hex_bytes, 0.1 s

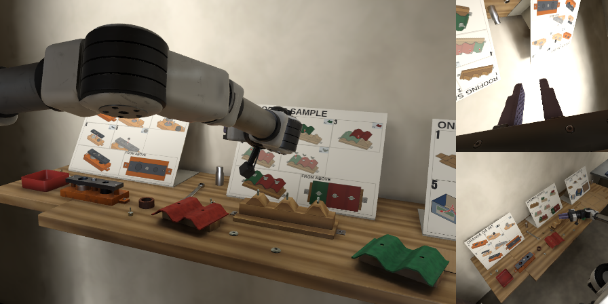R 19 158 926, -37 13 92, -92 -13 -36, 23. Base. Camera 396, 1 22 97, 100 -3 0

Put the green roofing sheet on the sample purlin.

83F62C686998717A8BC94800800800
